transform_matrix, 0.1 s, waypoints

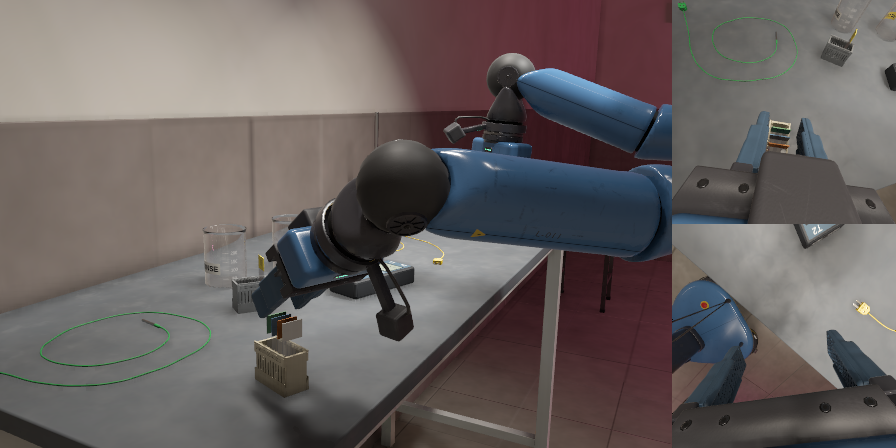R 498 11 121, 7 4 -100, 97 -23 6, 94. L 395 498 100, 79 1 -61, 2 -100 0, 35. Base. Camera -133 842 302, 77 -61 -19, -62 -78 0
right matrix: 0.229 0.971 0.073 0.498 0.972 -0.232 0.045 0.011 0.060 0.060 -0.996 0.121; gripper: 0.094
left matrix: 0.613 0.015 0.790 0.395 0.011 -1.000 0.010 0.498 0.790 0.003 -0.613 0.100; gripper: 0.035
base: 0.000 0.000 0.000

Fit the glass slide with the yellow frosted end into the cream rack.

right matrix: 0.229 0.971 0.073 0.498 0.972 -0.232 0.045 0.011 0.061 0.061 -0.996 0.122
left matrix: 0.612 0.016 0.790 0.404 0.011 -1.000 0.012 0.494 0.790 0.001 -0.613 0.120
